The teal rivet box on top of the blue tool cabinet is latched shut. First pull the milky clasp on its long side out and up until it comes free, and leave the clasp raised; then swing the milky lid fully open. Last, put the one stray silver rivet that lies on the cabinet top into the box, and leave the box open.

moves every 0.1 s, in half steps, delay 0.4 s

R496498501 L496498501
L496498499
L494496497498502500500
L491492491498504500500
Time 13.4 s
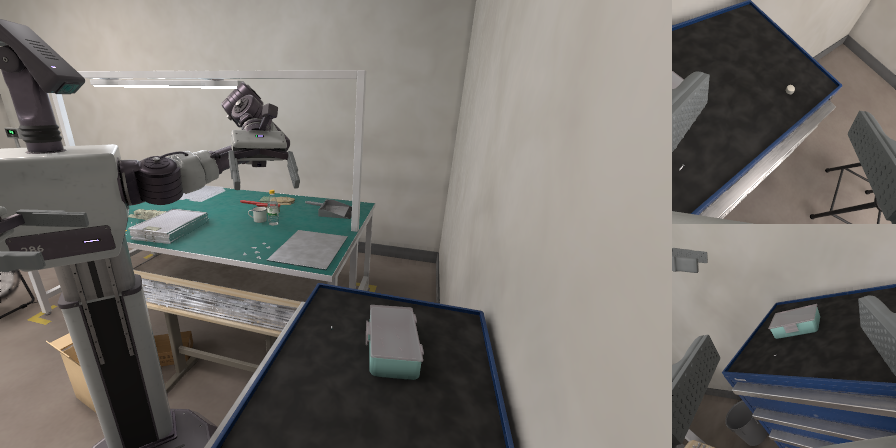C521 R405549355598507518517512402104e298585318 L468540403530550418407495463104e447532516

L486488482496506499500
L482484471494508501500
L476480465492512501500e521500479
L473474458490514503500e523500477
L468470453487516504500e528502469
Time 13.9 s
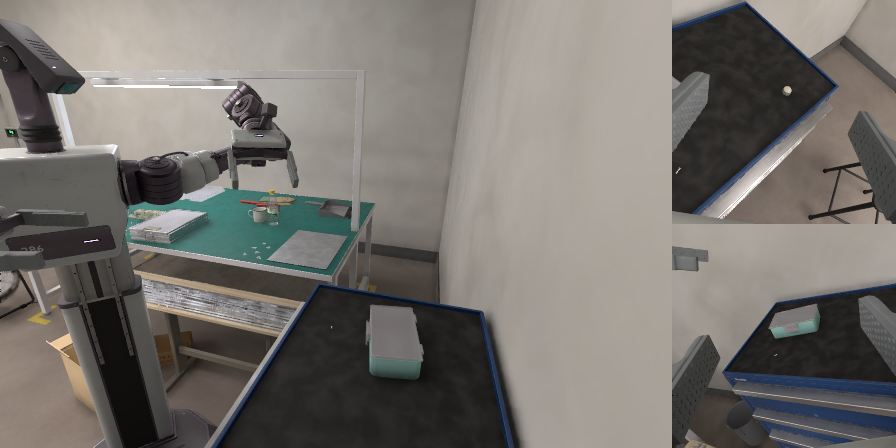C521 R404549356598507518517512402104e298585318 L467539402528549417406495465104e447532515

L462464449485518504500e534508468
L457460446483522506500e537512461
L453456445479524509500e536518456
L449450445476524511500
L446444447474524513500
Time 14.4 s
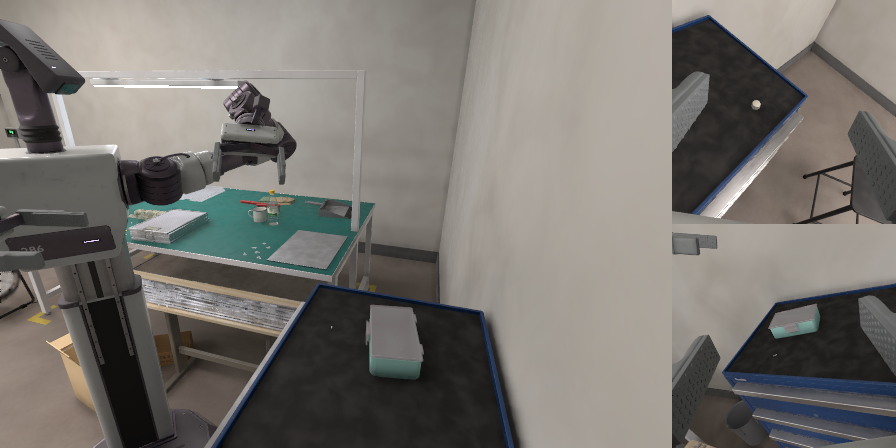C521 R404549355598507518517512402104e298585317 L462534393519543412404491475104e453532510

L448440451472526516500
L451432457469526522500
L458426468464526526500e540560441
L468422480462524529500e541576437
Re500502500 L483418492459522533500e532588438
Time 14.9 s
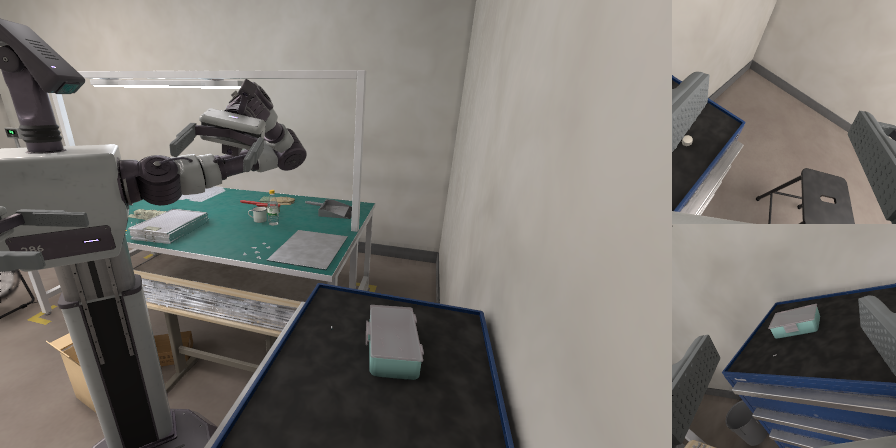C521 R405549355598507518517512402104e298585318 L449521378495525403402479500104e462536499

L505418507457518537500e519588448
L527418524454516540500e510598455
L555424543452510544500e496604465
L584434563449506548500e486612472
L614452583447500552500e472620480
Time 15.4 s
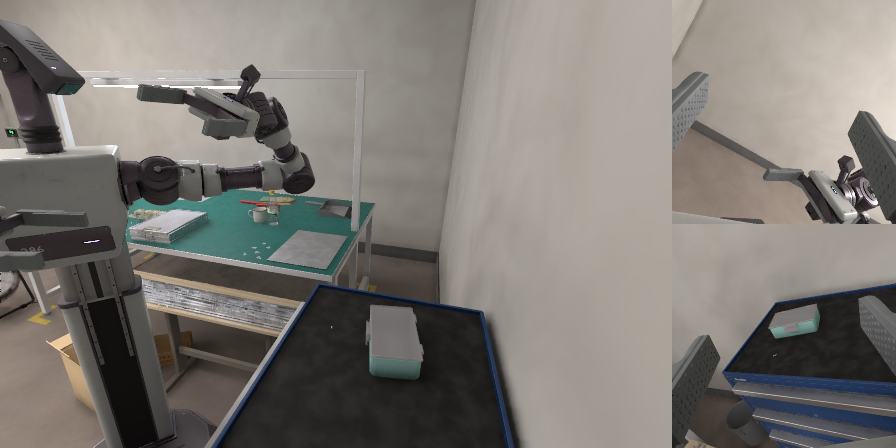C521 R405549355598507518517512402104e298585317 L442502371472489405413460530104e470551486

L643476607447492554500e459622491
L666500633445478551500e444624495
L667522643448460544500
L643532624456440529500e446606451
L603528580472428516500e463584414
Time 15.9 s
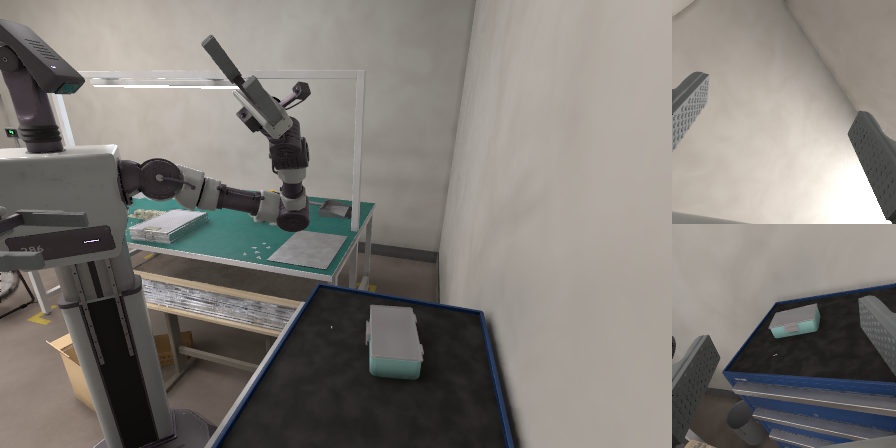C521 R404549355598507518517512402104e298585317 L464487386482440422436447555104e469578478

L568518533489426511500e480558389
L544510502501432508500e488538373
L530508488509438507500e489522365
L521506481515442508500e486510357
R497498504 L507498475515450510500e480496344
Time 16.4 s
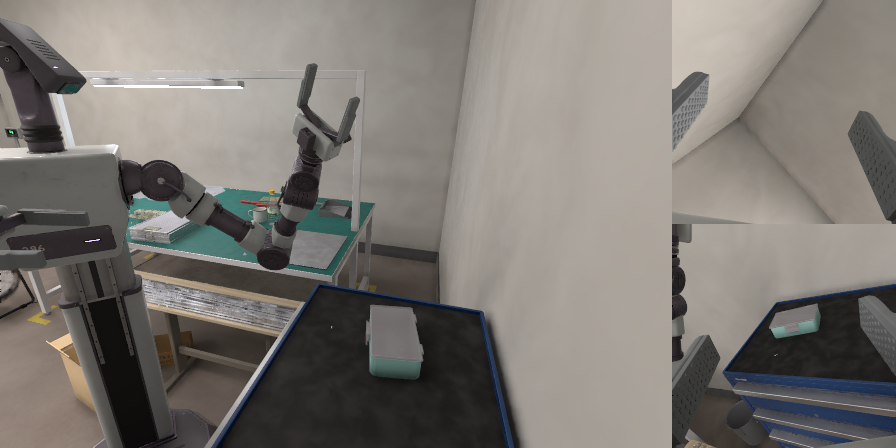C521 R405548356598507518517512402104e298585317 L500493415531417453427448544104e455606470

L483480478498468512500e468482328
L456462494466496512500e451470322
L445456521434524514500e434458322
L474476545413546531500e429436331
L528518546410560555500e435414348
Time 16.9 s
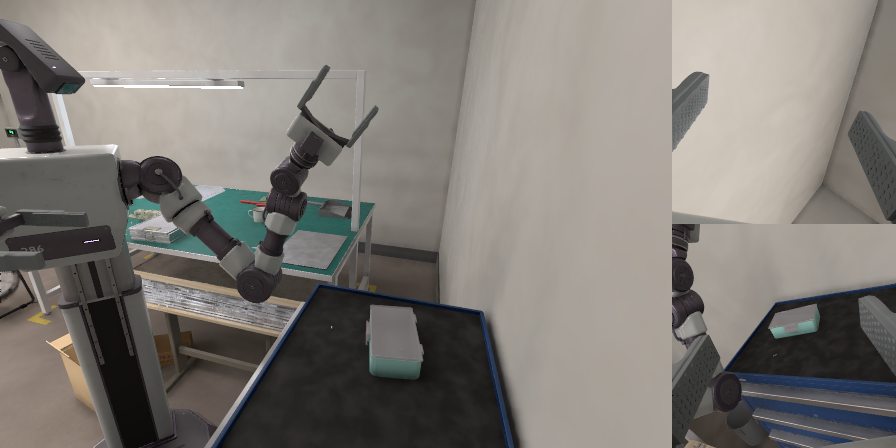C521 R405549355598507518517512402104e298585317 L507495410557424469420440499104e451611436

L566558521420568568500e449404380
L572580489432570570500e460404408
L554582471437570568500e468400423
L533574476429570565500e474386434
L514556502418562558500e487370444
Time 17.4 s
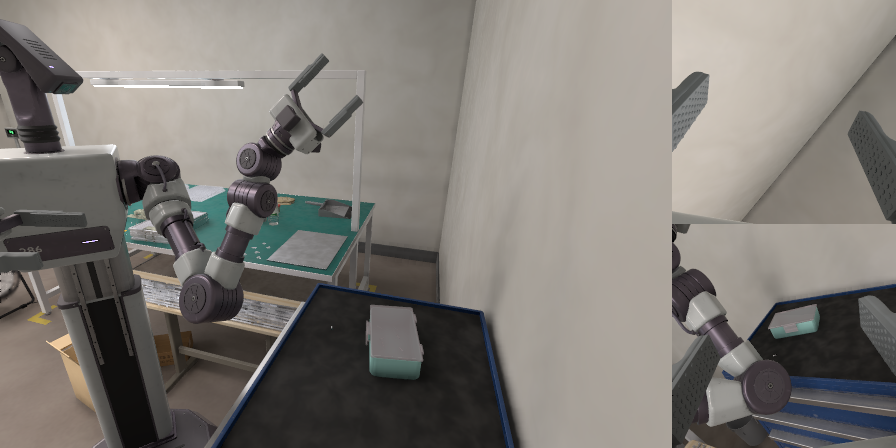C521 R404549355598507518517512402104e298584317 L505492416575434493451437560104e437598394

L505538537411548549500e497364463
L499532554410538543500e505372480
L495528554408536538500e508382497
L495528542404534538500e505392507
L504534531394532541500e497396510
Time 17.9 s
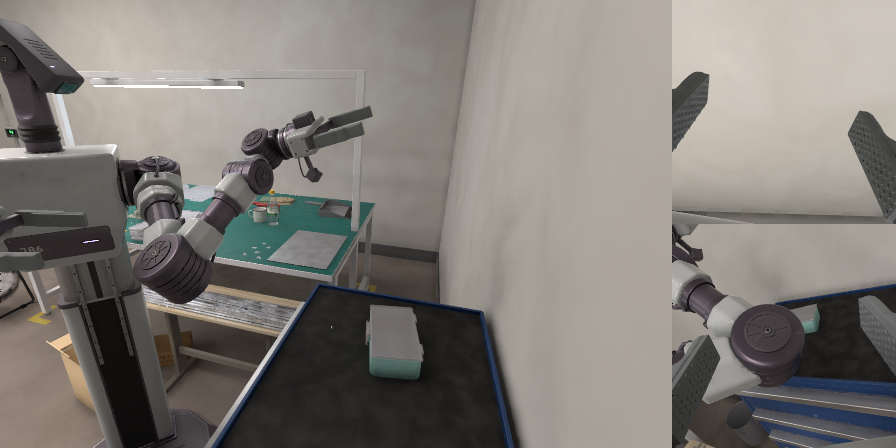C521 R405549355598507518517513402104e298584317 L515510412591471471526486596104e431570375

L525550523383524545500e487410508
L550570521380510551500e481440504
L562592516390498554500
L561612508398490555500e483482494
L551624499406486556500e483490494
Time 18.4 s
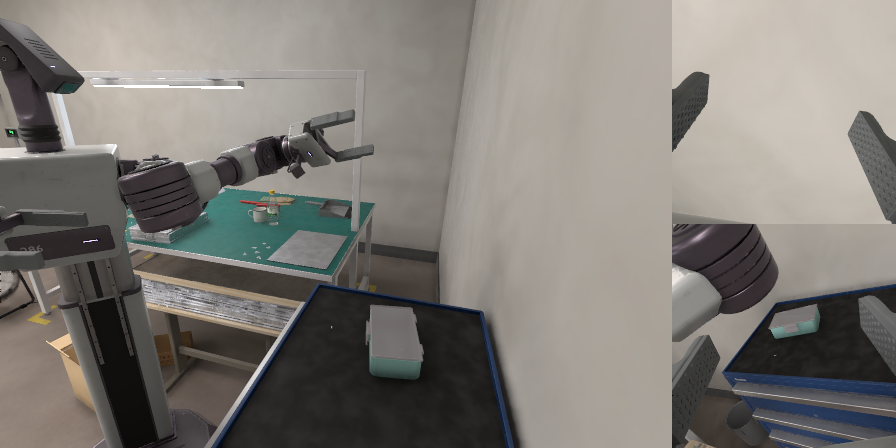C521 R404548355598507518517512402104e298584318 L515516422591475466542564564104e431537374

L536628489414482555500
L521628479422480554500
L508626471431478551500
L497620463437478548500
L485614458441478547500e484486498
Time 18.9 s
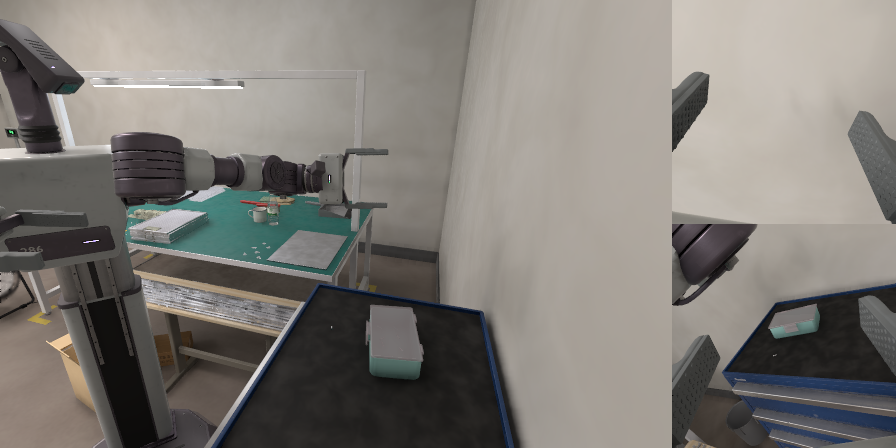C521 R405549355598507518517513402104e298585317 L530543424599498485498595468104e428526375

L476604454448478544500e486482500
L470594452454478542500
L464588453461478539500
L460578452465478538500
L459568456471480535500
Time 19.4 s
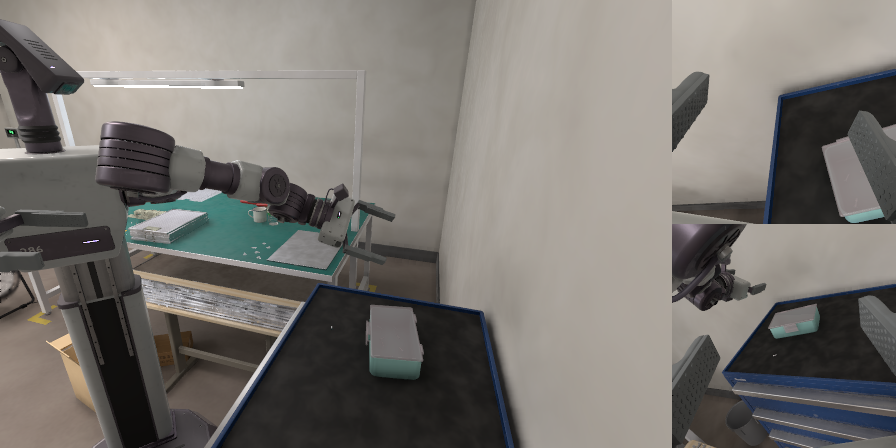C521 R404549355598507518517512402104e298584317 L531575414594535494475553419104e424523374

L459556460476484531500
L460550465481486526500
L464540469485486522500
L467534474487488521500e496492501
L472524480490490517500e499490504
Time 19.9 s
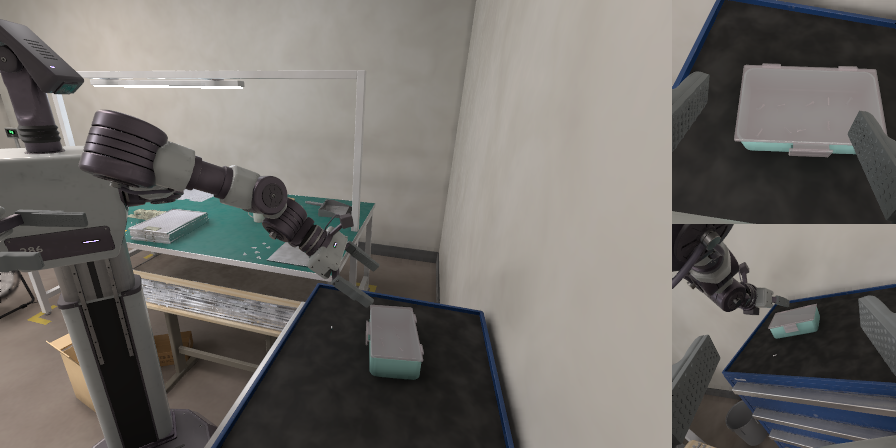C521 R404549355598507518517512402104e298584317 L522596402578562495481517403104e421520374

L478518485492492513500e500494502
L483512490495494509500
L489506494
hold
L498500502
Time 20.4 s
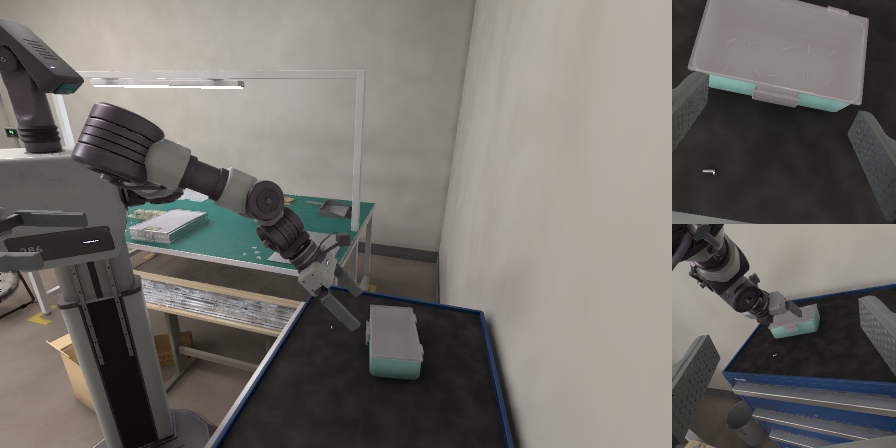C521 R404549355598507518517512402104e298584317 L513605395566575495490502401104e419518374

hold
hold
hold
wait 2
L497496504
hold
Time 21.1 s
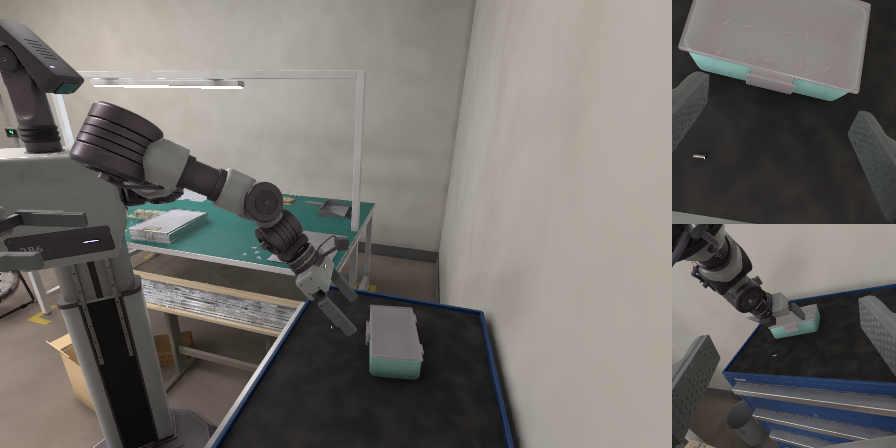C521 R404549355598507518517512402104e298584317 L512607393564577495492500400104e419517374

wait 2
L499510504499500508493
L503522504500500516481
L507534507501500524500
L509542509502500531475
L509544509502500534500
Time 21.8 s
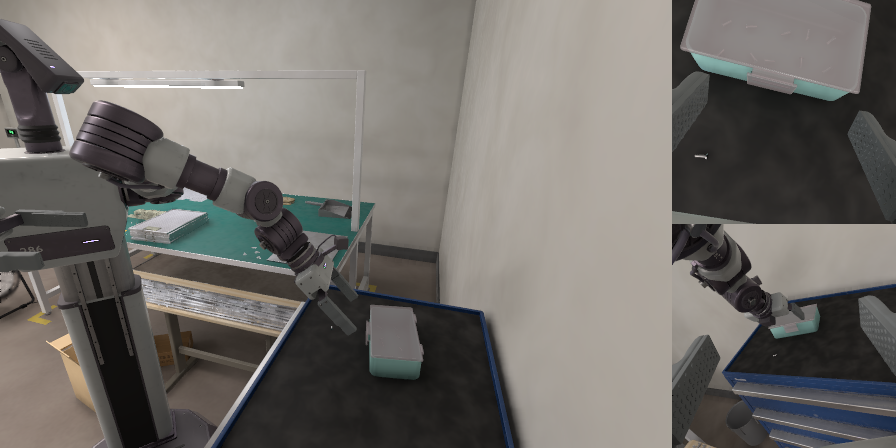C521 R404549355598507518517512402104e298584317 L511607394564577495492500400104e419517374

L507544509502500534480
L507542507502500534500
L509542507502502533491
L516532504501502522500
L520524503500500512500
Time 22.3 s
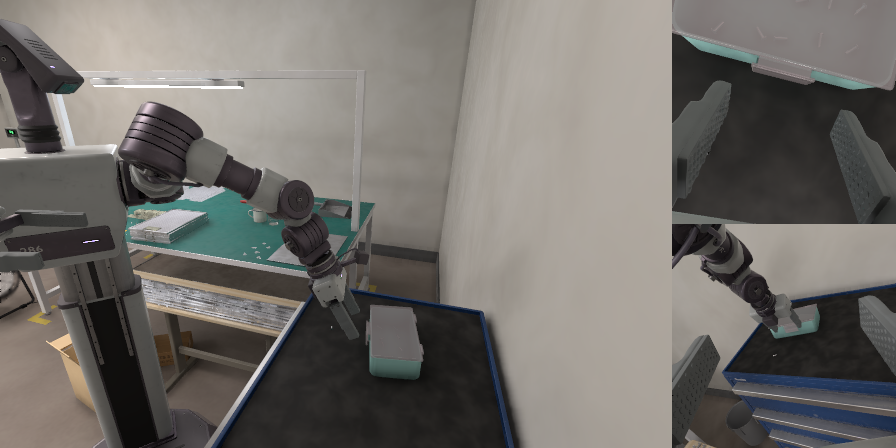C521 R404549355598507518517512402104e298584317 L514617395543590496492500400072e432517381

L516514500
L510508499
hold
L500498500
hold
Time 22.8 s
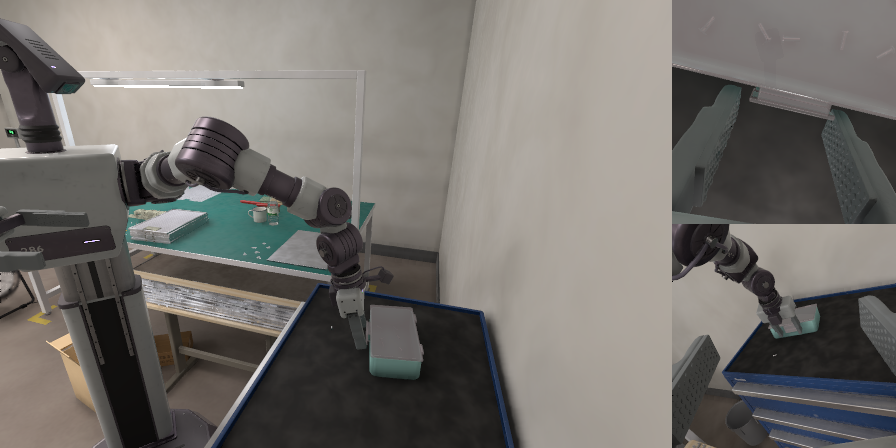C521 R405549355598507518517512402104e298584317 L518626396523597498492500400059e447523390

hold
hold
hold
hold
L496498499
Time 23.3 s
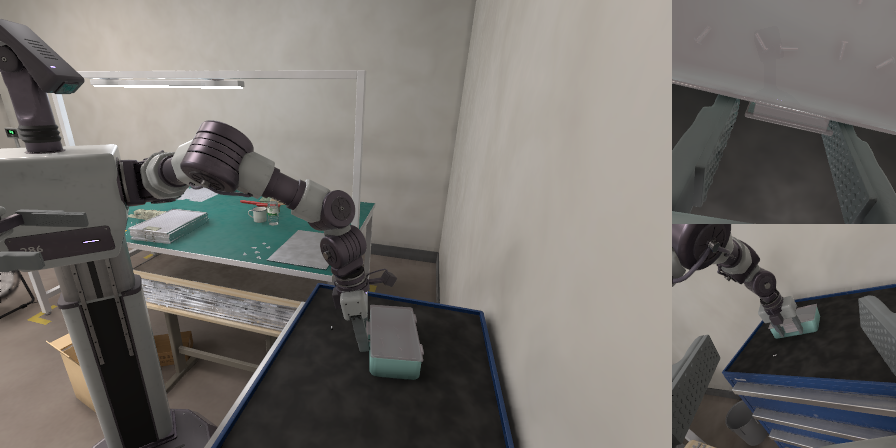C521 R404549355598507518517512402104e298584317 L519627396524597498492500400059e449524391

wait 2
L496496501
hold
L498498502500500500494
L498500502
L496500501500500500478
L496500501
hold
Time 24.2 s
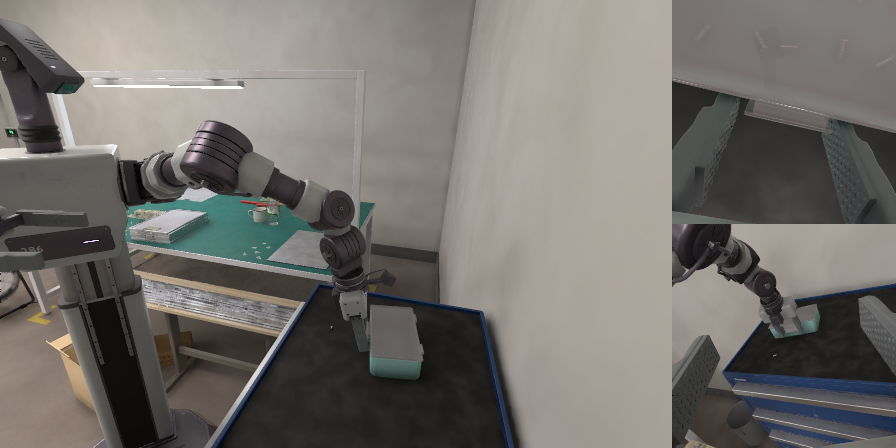C521 R405549355598507518517512402104e298584317 L519627396524597498492500400059e449524391

hold
L498498502
hold
L494498501501500508500
L490498501501500524500
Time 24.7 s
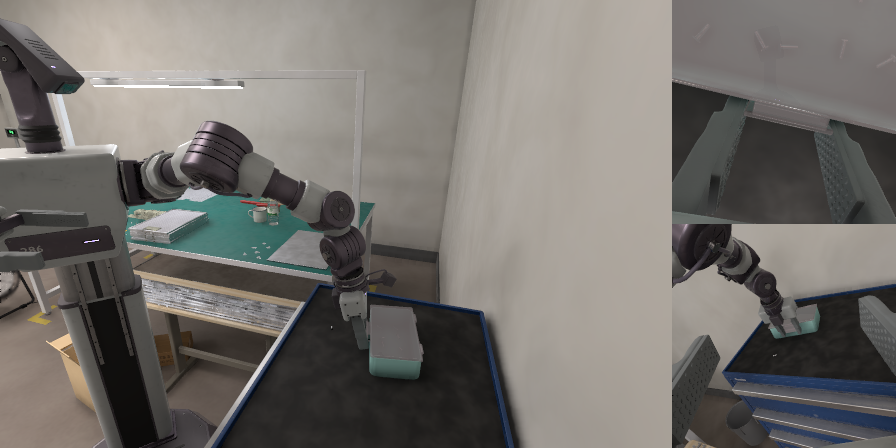C521 R405549355598507518517512402104e298584317 L519627396524597498492500400047e449525391

L486498502501500536500
L483496504502500543500
L487496504502500533510
hold
L494498501499500506500
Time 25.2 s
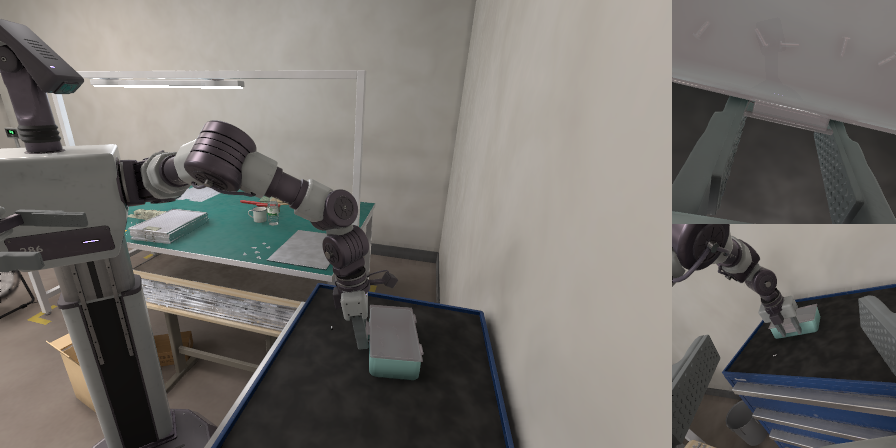C521 R404549355598507518517512402104e298584317 L518627395517598498492500400047e451525394

hold
L496494499499500492500
L500496500499500478500
L500494500498500467500
L500492500496500465500
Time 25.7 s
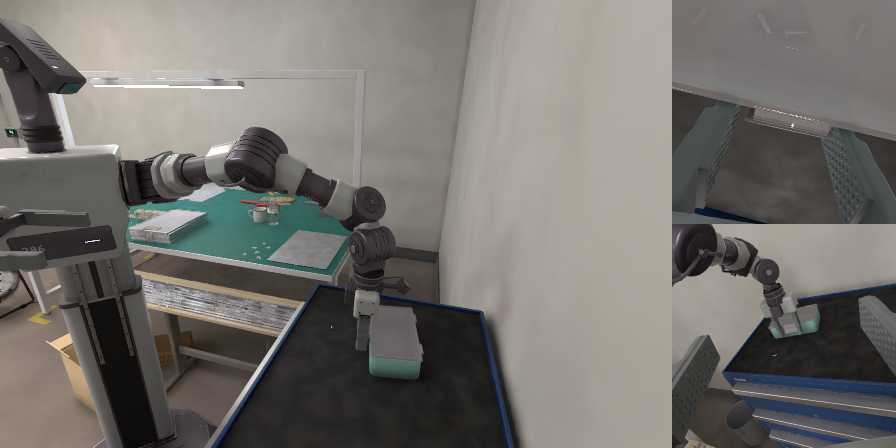C521 R405549356598507518517512402104e298584317 L516627396495600500492500400057e462528406

L502490500497502463500
L504492503499500464500e446494449
L504492503499500464500e450500453
L504492503497500463500e450508453
L504492501496500465500
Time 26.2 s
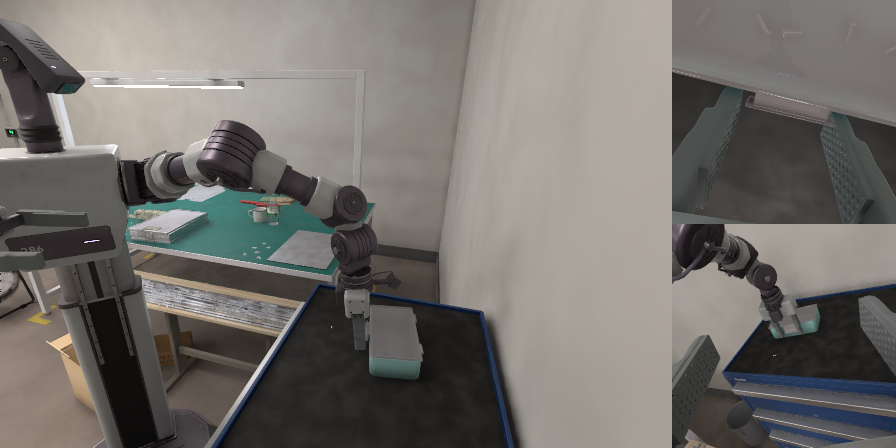C521 R405549355598507518517512402104e298585317 L517626396514599498492499400057e452524395

L504492501499500464500
L504492501499500464500
L502492500497500463500
L504492503496500465500
L504490503498500466500
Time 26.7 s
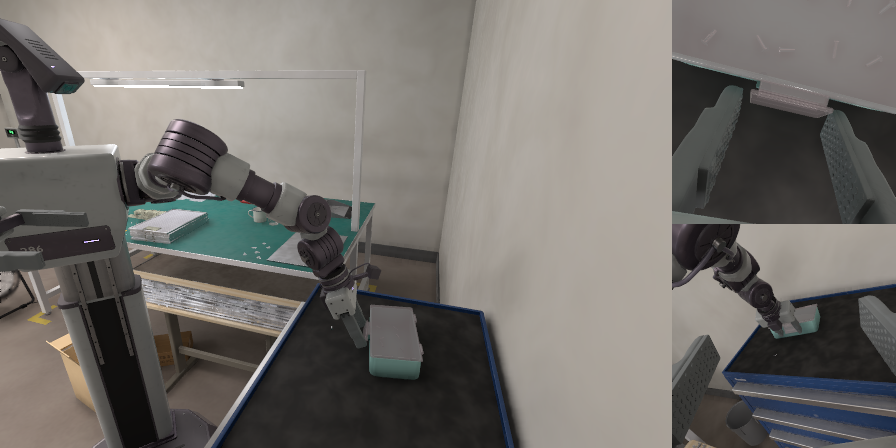C521 R405549355598507518517512402104e298584317 L518625396544590495492499400057e439524383

L504492501498500469500
L500494500499500480500
L500496502500500488500
hold
hold
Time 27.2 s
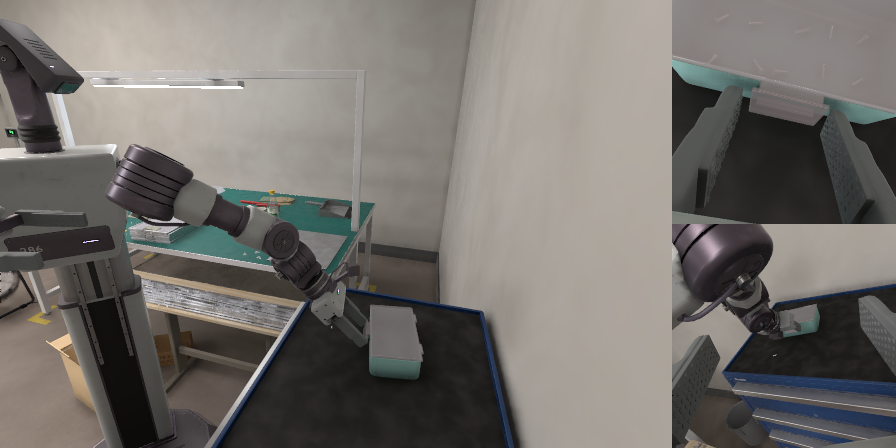C521 R404549355598507518517512402104e298584317 L520623396569572494491500400057e427533373

hold
L498498500500500500480
L498498500
hold
hold
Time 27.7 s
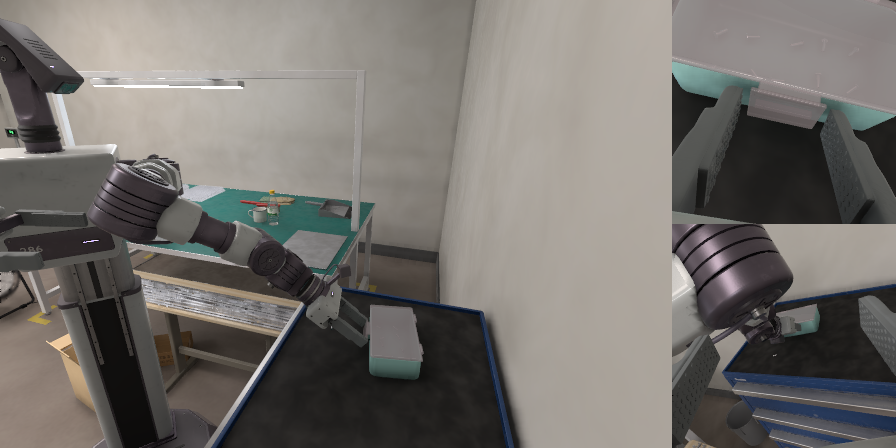C521 R404549355598507518517512402104e298584317 L520622396576564493491500400057e423539370

hold
hold
hold
hold
L497498504501500508500
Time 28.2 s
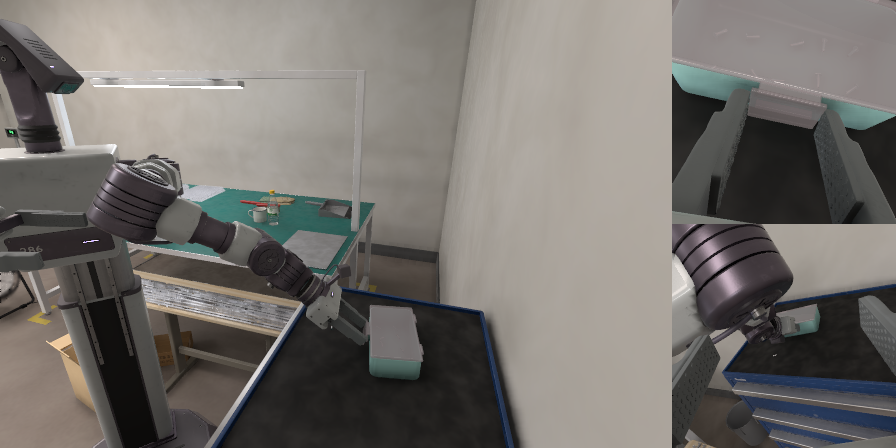C521 R404549355598507518517512402104e298584317 L520622395576564493491500400047e423539370

L496498503501498524500
L494498503501498536500
L492498503502500543500
L490498503502502543500
L492498503503502541500e554458549
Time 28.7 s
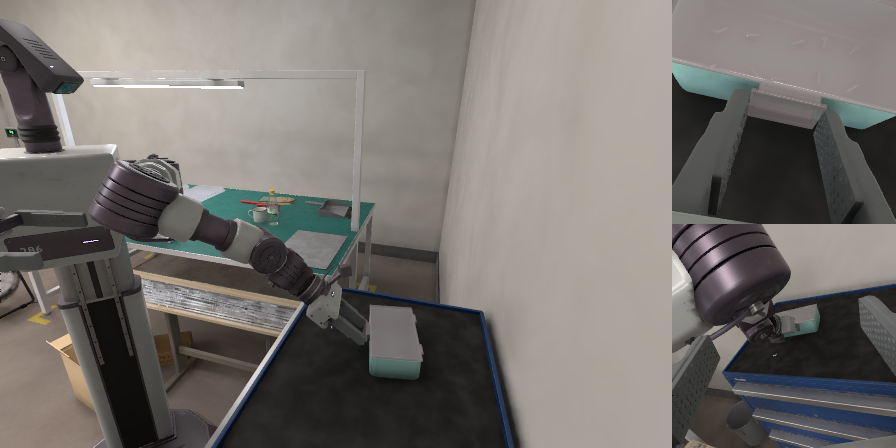C521 R404549355598507518517512402104e298584317 L520622395574567494491500400047e423538370

L492496501503500541500
L492496501503500541500
L492496501503500541500
L492494503502500543500
L491494505502500533500
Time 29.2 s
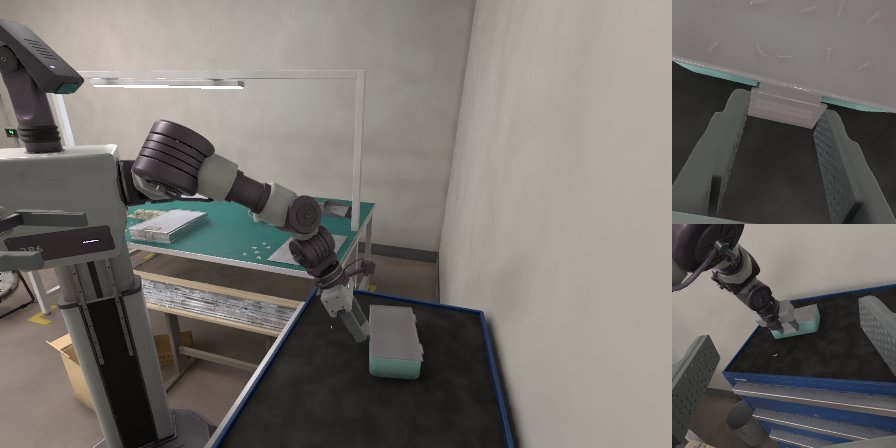C521 R404549355598507518517512402104e298585317 L518622396545589496491500400047e436524381

L496496503500500516500
hold
hold
hold
hold
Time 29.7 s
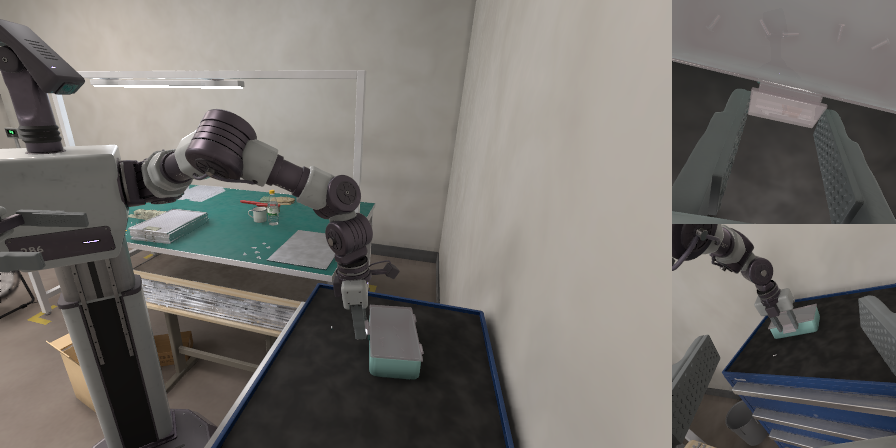C521 R405549355598507518517512402104e298584317 L517621396514599499491500400046e450520395

L498498502500500500511
hold
L498498502
hold
L498500502498500498500
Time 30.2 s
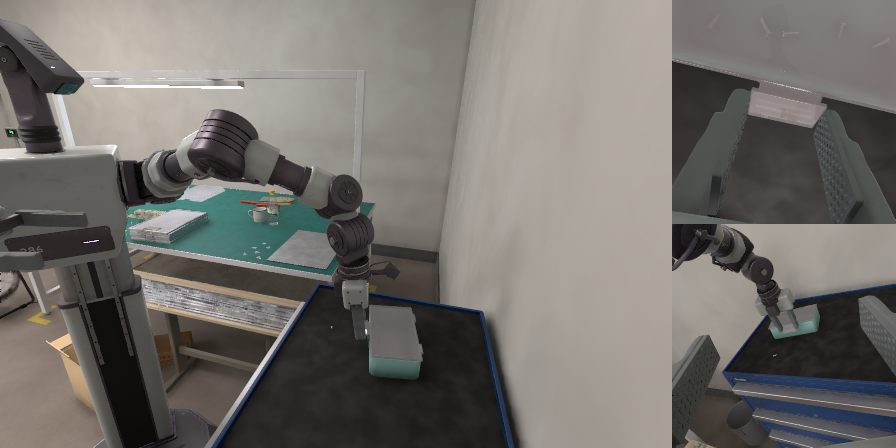C521 R404549355598507518517512402104e298584317 L517621396514599499491500400047e451520395

L498506500498500484500
L498512500498500469500
L498512500497500461500
L500510500497500459500
L500510502497500459500
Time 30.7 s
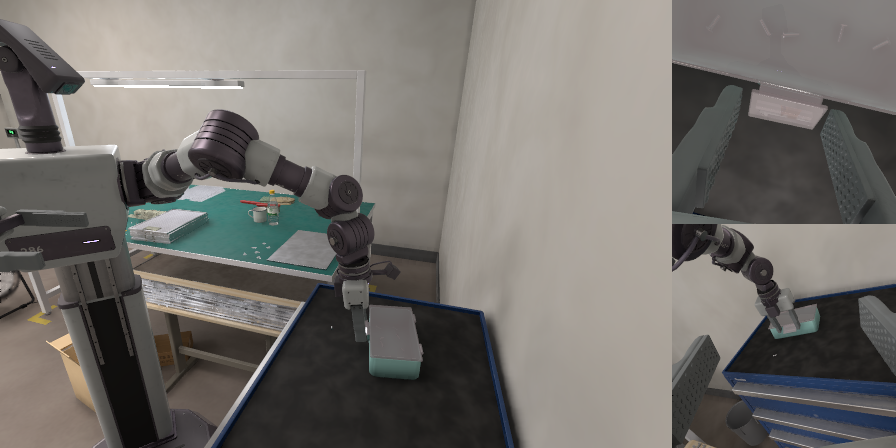C521 R405549355598507518517512402104e298584317 L517621396515599498492500400058e451520395

L500510502497500459500
L500512502497498459500
L500512500497498459500
L498510500497500459500e447564457
L496508499497500461500
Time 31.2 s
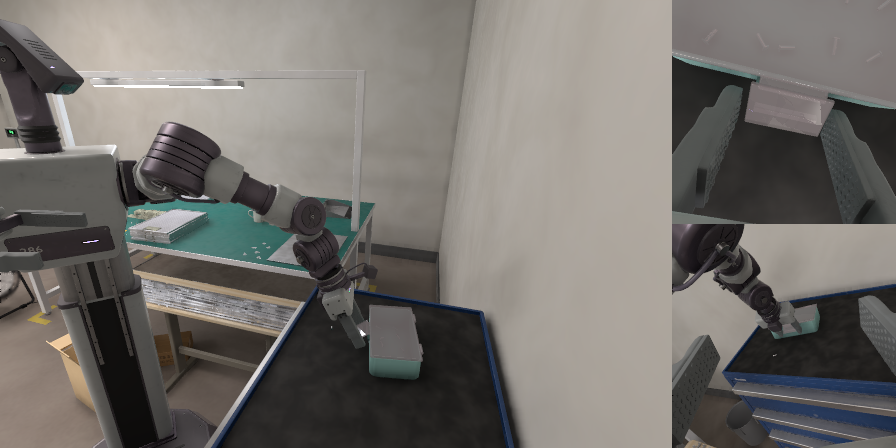C521 R404549355598507518517512402104e298584317 L517625396547588496491500400058e438524382

L498504500497500473500
L498502502498500486500
hold
L500498502500500498500
hold
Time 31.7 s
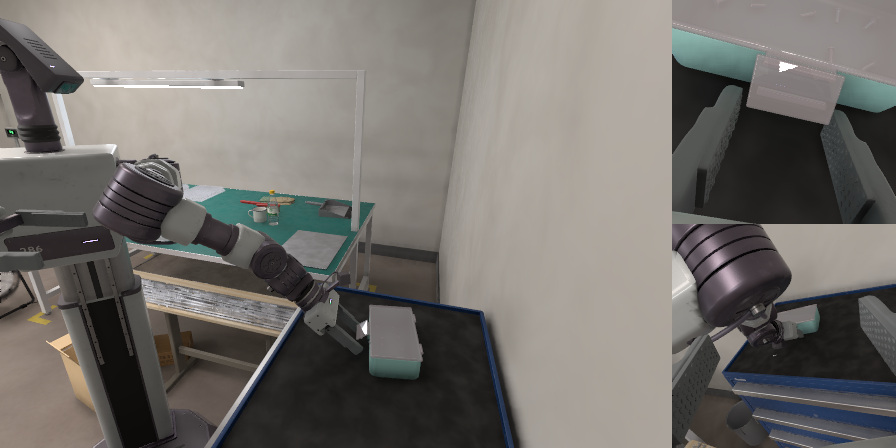C521 R404549355598507518517512402104e298584317 L517628395574567494492500400058e424539371

L498498502500500500472
hold
hold
hold
hold
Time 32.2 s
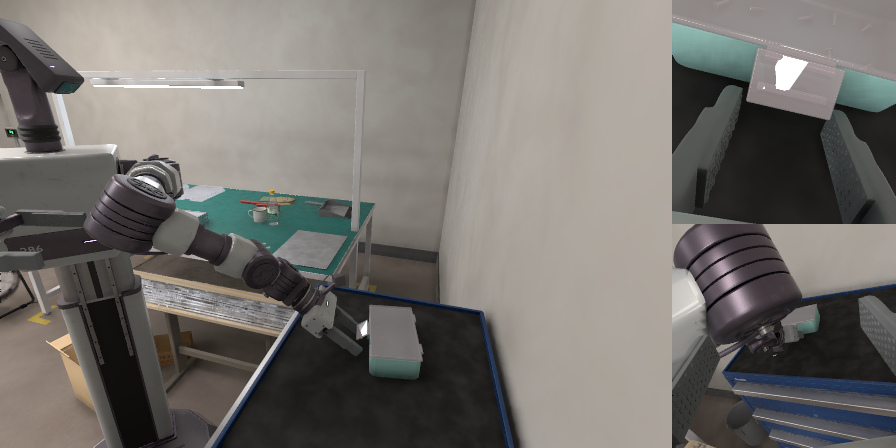C521 R404549355598507518517512402104e298584317 L517628395576564494492500400058e421543369

hold
hold
L500500502e483538490
Le464568481
Le458582484
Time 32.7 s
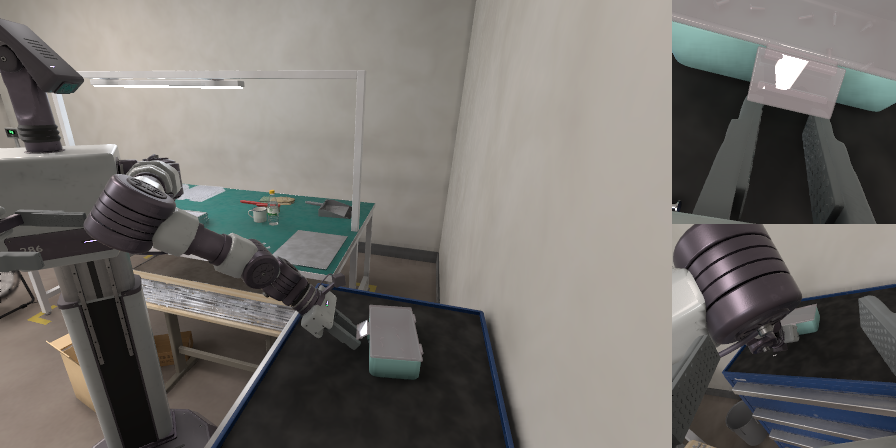C521 R404549355598507518517512402104e298584317 L517628396576564494492500400030e421543369

Le459582489
Le464588497
L500498502e471586504
Le475582509
Le478584515
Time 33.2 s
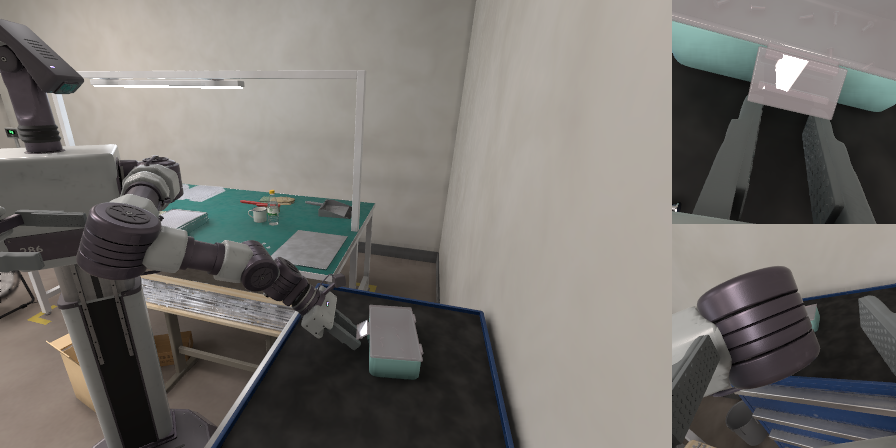C521 R404549355598507518517512402104e298585317 L517628396576565494492500400030e416553367

Le483586522
Le486586526
Le490580529
Le495578536
Le501578542
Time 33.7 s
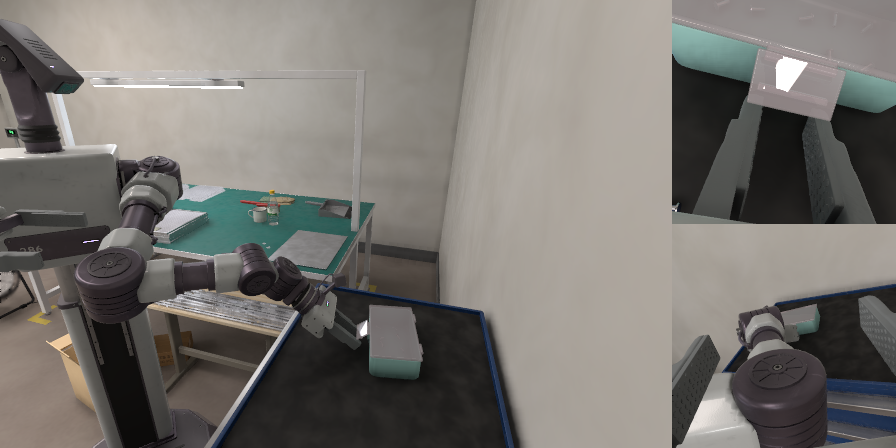C521 R404549355598507518517512402104e298584317 L518628395576565494492500400030e409574368

Le504576547
Le509572552
Le515568556
Le521564559
L498492502501500496500e515554554
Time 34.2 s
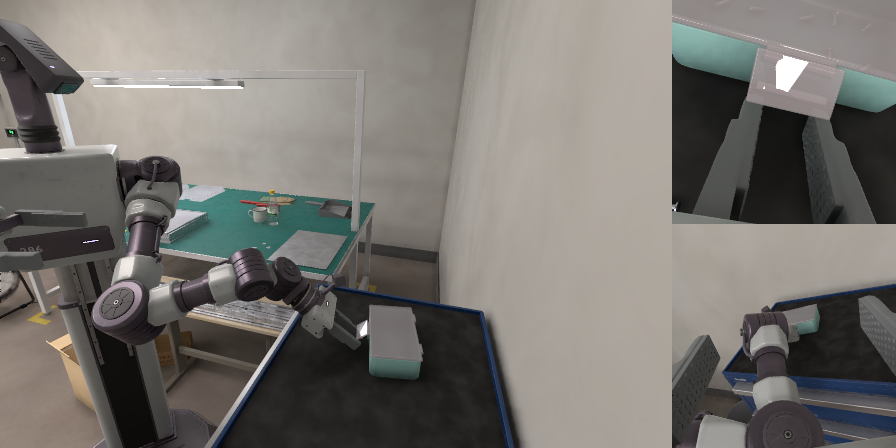C521 R404549355598507518517512402104e298584317 L517628395576564494492500400030e407595376

L496482501499500492500e501540540
L496470501498502484500e484532528
L500458502497502475500e470532526
L506446501498500469500e468534528
L512432500498500467500
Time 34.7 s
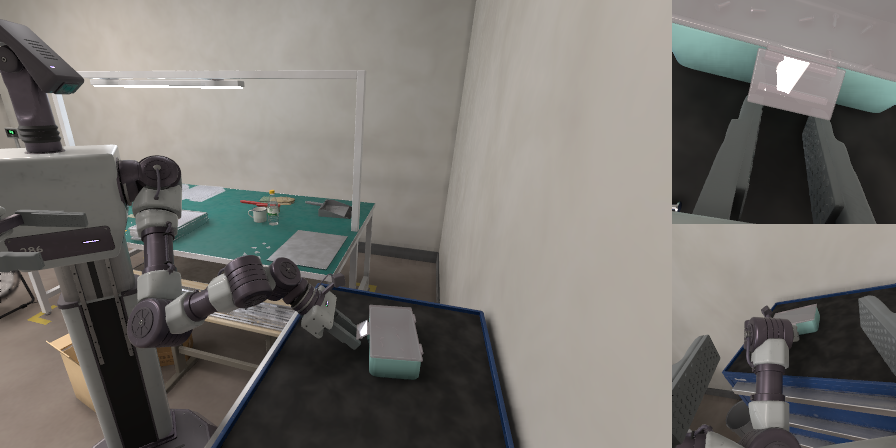C521 R404549355598507518517512402104e298585317 L517627396577563494493500400030e410612390

L520426501496500467500
L526426499496500467500
L532432500498500466500
L538438501498500466500
L540446501498500466500
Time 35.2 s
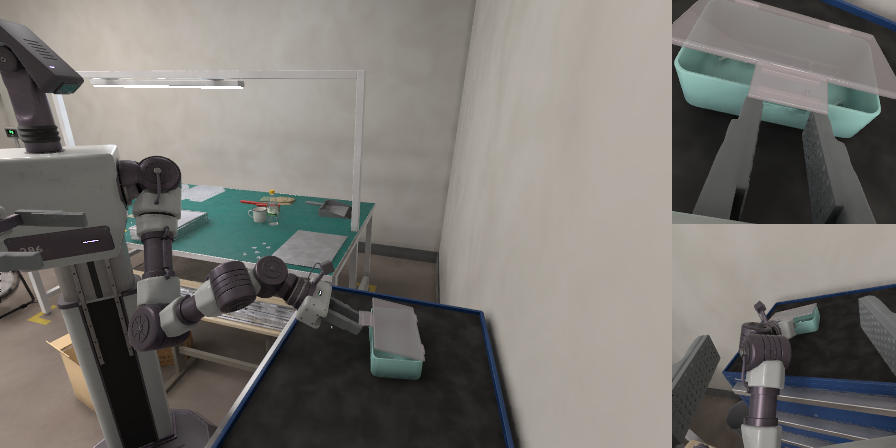C521 R404549355598507518517512402104e298585317 L518617395588547493492500400030e405619397

L538454499496500467500e513518536
L529468498497502473527e509514527
L514482500498502484500
hold
hold
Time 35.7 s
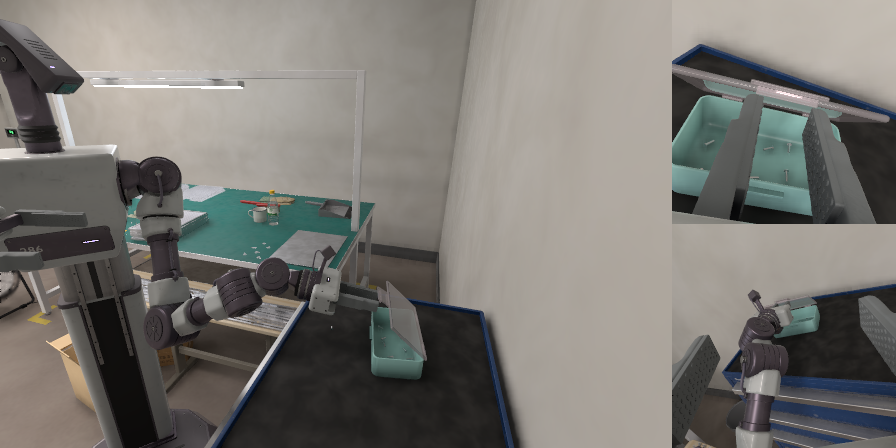C521 R404549355598507518517512402104e298585317 L527600395598519493492500400030e407625406

hold
hold
L498496502
L498488502
L502482502
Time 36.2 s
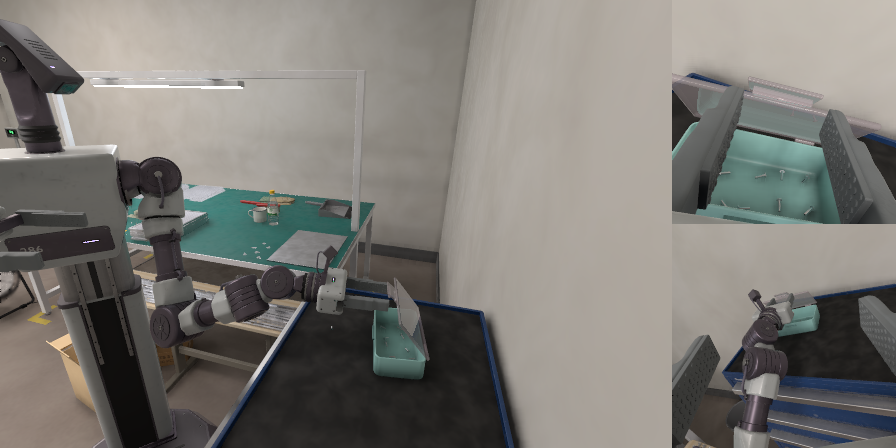C521 R404549355598507518517512402104e298585317 L531596394599507492492500400057e408627410

L510480501
L512484502
L508490501
hold
hold
L498498502500500500481
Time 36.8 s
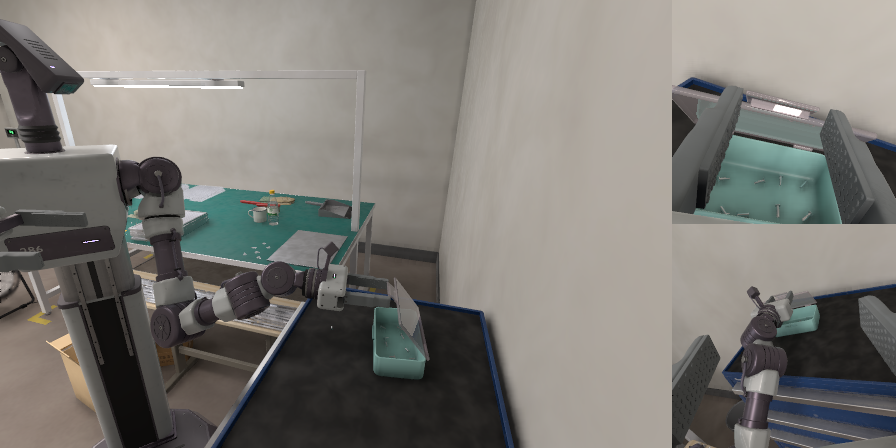C521 R404549355598507518517512402104e298585317 L532594394599507492492500400057e409626409

hold
hold
hold
hold
hold
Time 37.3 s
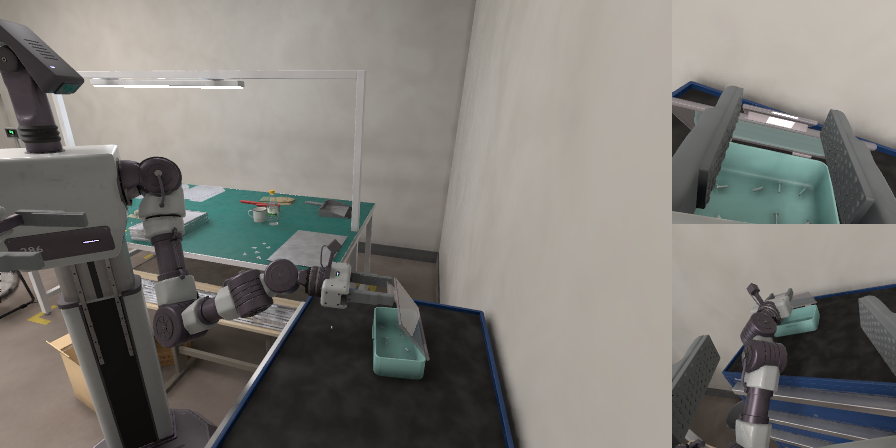C521 R404549355598507518517512402104e298585317 L533593394599507492492500400055e411625408

hold
hold
Le508504513
Le527514544
Le543520570
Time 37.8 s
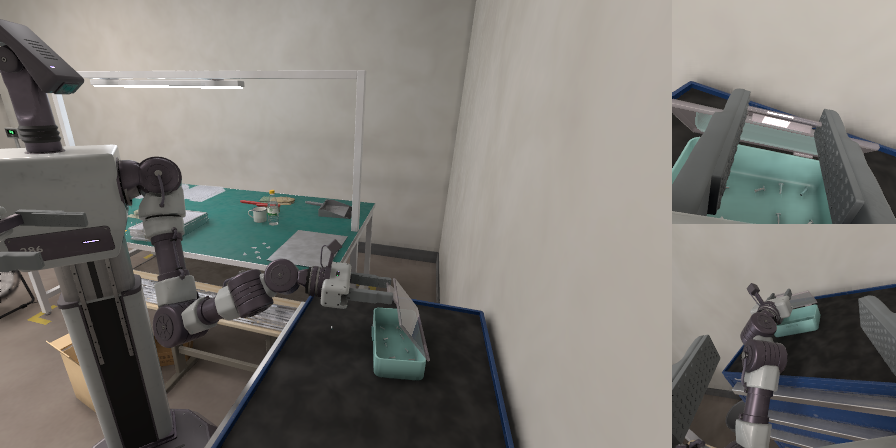C521 R404549355598507518517512402104e298585317 L533593394599507492492500400047e411625408

Le554518582
Le558508582
Le560498578
Le565490577
Le567482571
